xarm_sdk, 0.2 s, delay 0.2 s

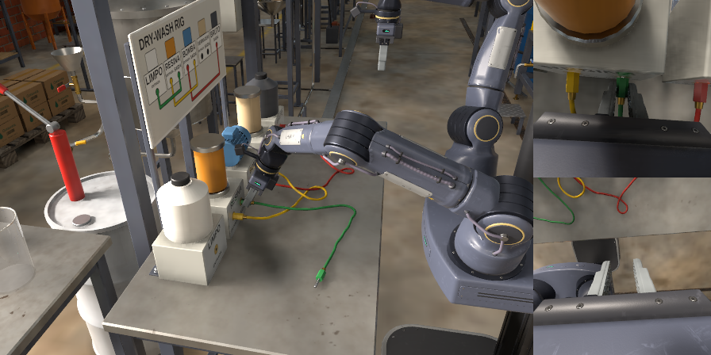R 317 -310 1215, 3 0 -100, 0 -100 0, 32. L 661 -10 902, 46 0 -89, -1 -100 0, 16. Base. Camera 329 1026 1623, 22 -83 -51, -97 -23 -5
right.set_servo_cartesian([317.5, -310.0, 1215.3, -179.7, -1.5, -0.1])
right.set_gripper_position(248)
left.set_servo_cartesian([661.1, -10.1, 902.5, -179.9, -27.5, -0.9])
left.set_gripper_position(125)
base.move(0.0, 0.0, 0.0)

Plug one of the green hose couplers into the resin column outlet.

right.set_servo_cartesian([317.7, -310.1, 1215.2, -179.7, -1.4, -0.1])
left.set_servo_cartesian([668.5, -10.7, 902.4, -180.1, -28.3, -1.0])
left.set_gripper_position(0)
